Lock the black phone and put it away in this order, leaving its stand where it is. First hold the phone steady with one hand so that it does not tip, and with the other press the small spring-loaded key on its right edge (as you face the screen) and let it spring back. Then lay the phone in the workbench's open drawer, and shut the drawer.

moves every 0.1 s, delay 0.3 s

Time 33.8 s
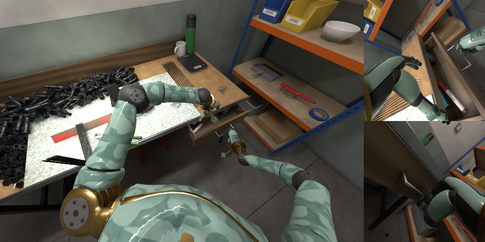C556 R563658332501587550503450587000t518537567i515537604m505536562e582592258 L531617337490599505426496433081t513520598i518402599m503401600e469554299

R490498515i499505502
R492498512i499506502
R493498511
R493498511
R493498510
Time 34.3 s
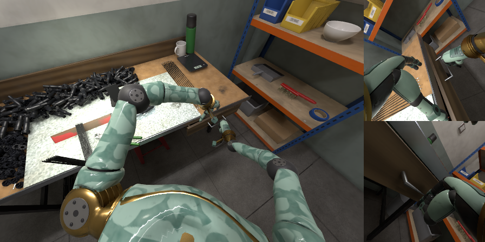C556 R555658345501587550503450587000t518537567i515539604m505536562e570595266 L531617336490599505426496433081t513520598i518402599m503401600e469553299

R494498508
R495499505
hold
Ri498510503
hold
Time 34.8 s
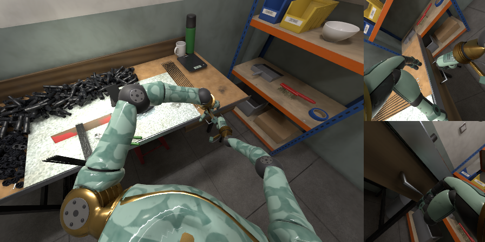C556 R553658352501586551503449586000t518537567i515536603m505536562e563597269 L531617337490599505426496433081t513520598i518402599m503401600e469554300

Ri498513504
R496499498i498514504
R500499492
R506497483i498512503
R513494474i498509502
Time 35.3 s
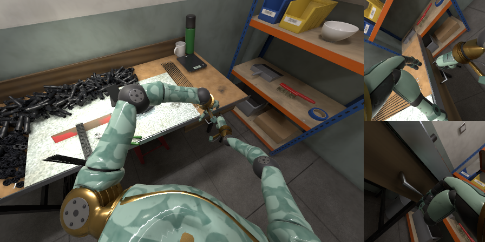C556 R552658352501586551503449586000t518537568i515536603m505536562e562598270 L531617337490599505426496433081t513520598i518402599m503401600e468554301

R518488467i500499500e536486483
R519482465i501495499
R518478468i501494498
R515477472
R509482480
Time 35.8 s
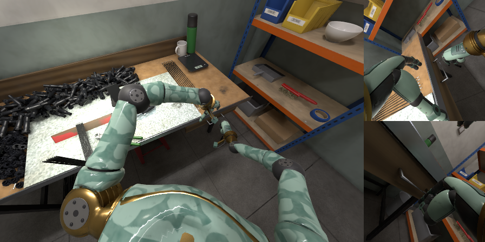C556 R558656340501586550503450586000t518537567i513546606m505536562e577592262 L532617336490599505426496433081t513520598i518402599m503401600e470553298

R504488488
hold
hold
hold
R499499499
